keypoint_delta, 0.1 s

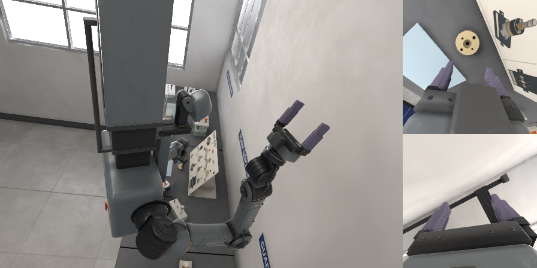R 341 327 546, 36 -92 14, -32 2 95, 94. L 73 1330 1284, 0 100 0, 74 0 -68, 74. Base. Camera 1398, 11 62 78, 99 -17 0

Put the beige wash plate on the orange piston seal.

R500500500 L518521535511501515489500487 B500500500
